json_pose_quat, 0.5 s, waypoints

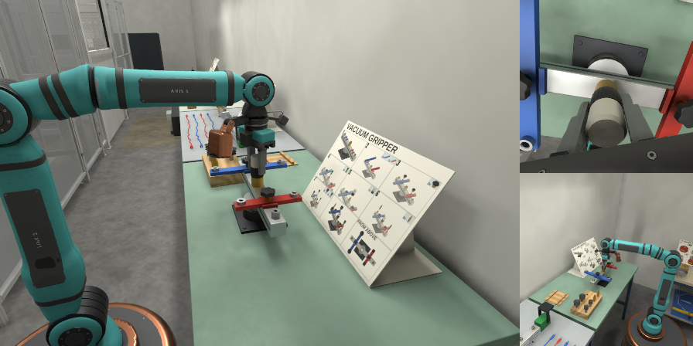R 581 -172 166, 0 0 -100, -2 -100 0, 37. Camera 89 -813 513, 56 72 -41, 78 -62 -2
{"arm": {"position": [0.581, -0.172, 0.166], "rotation": [0.001, -1.000, 0.009, 0.001], "gripper": 0.037}}

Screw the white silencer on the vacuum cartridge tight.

{"arm": {"position": [0.581, -0.172, 0.167], "rotation": [0.001, -0.999, -0.043, 0.001], "gripper": 0.049}}
